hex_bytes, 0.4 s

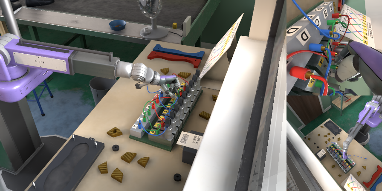R 123 884 1137, 59 69 -42, 59 -1 81, 0, tips 13 35 122, 17 58 121, 7 33 70, -8 29 64, -17 31 57. Base. Camera 962, -3 61 79, 100 4 0

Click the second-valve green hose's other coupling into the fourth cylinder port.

82080181A800800800FFF8007E080D7FA82080D80180082480780E80E8007FF811800800800
